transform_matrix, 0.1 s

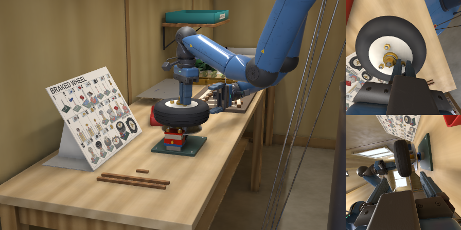R 389 -243 129, 41 91 0, 0 0 -100, 88. L 457 -21 178, 1 1 -100, -65 76 0, 14. Camera 179 1456 556, 21 -94 -28, -98 -21 -1
right matrix: 0.912 -0.004 0.410 0.389 -0.410 0.002 0.912 -0.243 -0.005 -1.000 0.000 0.129; gripper: 0.088
left matrix: -0.756 -0.654 0.009 0.457 -0.654 0.756 0.006 -0.021 -0.010 -0.001 -1.000 0.178; gripper: 0.014

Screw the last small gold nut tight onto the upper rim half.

right matrix: 0.912 -0.004 0.410 0.388 -0.410 0.002 0.912 -0.243 -0.004 -1.000 0.000 0.129
left matrix: -0.762 -0.648 0.000 0.455 -0.648 0.762 0.004 -0.023 -0.002 0.003 -1.000 0.179; gripper: 0.024
